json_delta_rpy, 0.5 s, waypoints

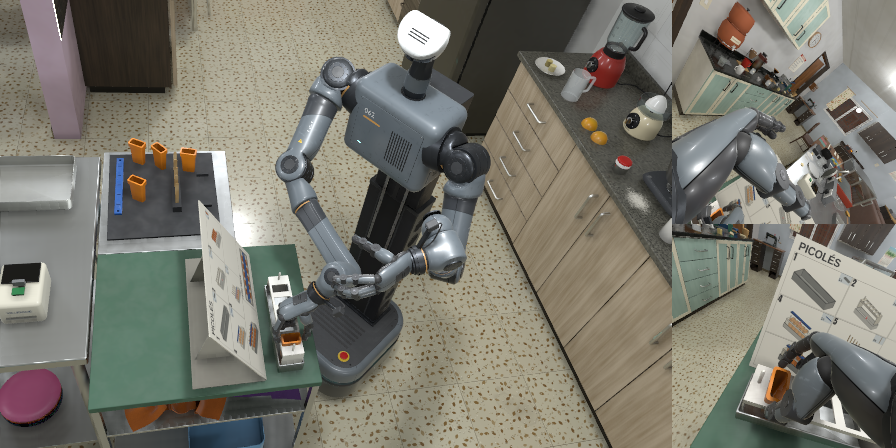R 592 138 983, 19 20 -96, 72 -70 -1, 37, tips 16 8 124, 27 80 125, 6 45 64, -13 42 57. L 556 218 1363, 34 -93 -16, -92 -36 14, 96, tips 17 13 122, 29 -106 123, 6 -107 125, -18 -107 121. Base. Camera 1258 572 2351, -58 -33 -75, -65 74 17

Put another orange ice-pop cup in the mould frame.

{"right": {"position": {"x": -22.2, "y": -26.2, "z": 38.1}, "rotation": {"roll": -0.5, "pitch": 0.5, "yaw": -1.1}, "grip": 0.57, "thumb": {"thumb_x": 0.9, "thumb_y": -9.9, "thumb_z": 0.1}, "index": {"index_x": 1.0, "index_y": 15.0, "index_z": 0.0}, "middle": {"middle_x": 0.0, "middle_y": -0.8, "middle_z": 9.6}, "ring": {"ring_x": 0.2, "ring_y": -2.0, "ring_z": 8.8}}, "left": {"position": {"x": -0.2, "y": -0.3, "z": 0.3}}, "base": {"forward": 0.2, "left": 0.0, "turn_left": 0.0}}
